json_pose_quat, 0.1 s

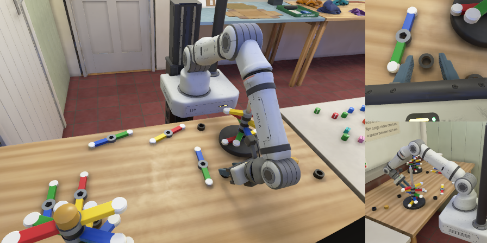R 563 -54 926, -69 -14 -71, -20 98 0, 47. Base. Camera 983 -379 1522, -73 26 -63, 30 95 5
{"arm": {"position": [0.563, -0.054, 0.926], "rotation": [0.380, 0.094, -0.919, 0.036], "gripper": 0.047}, "base": [0.000, 0.000, 0.000]}

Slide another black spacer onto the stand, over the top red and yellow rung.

{"arm": {"position": [0.556, -0.055, 0.906], "gripper": 0.029}}
